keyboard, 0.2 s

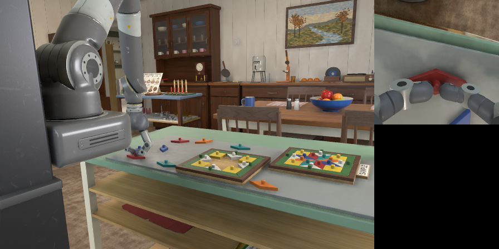R -220 328 1100, -6 100 3, -91 -6 42, 7, tips 0 -16 158, 30 123 158, 0 13 160, -30 125 157. Base. Camera 357, -1 19 98, 100 4 0

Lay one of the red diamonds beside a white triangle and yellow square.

> x7 thumb 0 -1 -1 index 0 -2 1 middle 0 -1 -2 ring 0 -3 2
